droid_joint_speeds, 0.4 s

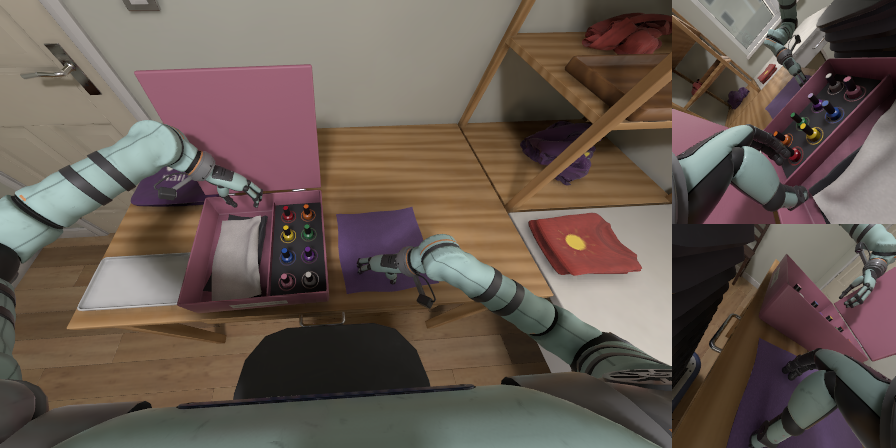R joints 11 45 -36 128 67 -73 7, 311 -124 13, 0 0 -100, 41 91 0, 75, tips 12 -5 104, 18 83 105, 4 83 105. L joints 53 62 -48 95 126 -78 -33, 477 206 132, 0 0 -100, -4 100 0, 39, tips 13 -14 104, 18 -65 105, 3 -65 105. Torso joints 258. Base. Head -3 52. Camera 123 -4 589, 52 -3 -85, -5 -100 1

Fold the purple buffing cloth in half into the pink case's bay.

[0.06, 0.07, 0.06, 0.13, 0.12, -0.11, 0.12, 0.23, 0.000, 0.018, 0.002, 0.000, -0.014, 0.002, 0.000, -0.007, 0.000, 0.20, -0.13, -0.10, 0.17, -0.15, 0.05, 0.38, 0.42, -0.001, 0.010, 0.000, 0.000, -0.010, 0.000, 0.000, -0.006, 0.000, 0.001, 0.000, 0.000, 0.000, 0.00, 0.00]
